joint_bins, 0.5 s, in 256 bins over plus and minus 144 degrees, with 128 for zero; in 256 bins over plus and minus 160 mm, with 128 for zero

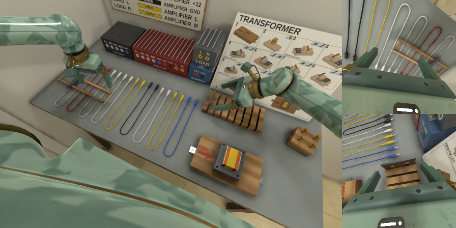R joints 72 18 -89 60 -79 55 -83, 553 13 70, -1 71 -71, 100 1 0, 110. L joints 101 83 -118 104 107 -80 59, 382 476 104, 0 -1 -100, -25 97 0, 110. Torso joints 336. Base. Head 25 60. Camera 128 29 576, 46 22 -86, 43 -90 0

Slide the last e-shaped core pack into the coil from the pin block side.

128 128 128 128 128 128 128 254 129 126 123 108 136 133 150 255 128 128 128 128 128 128
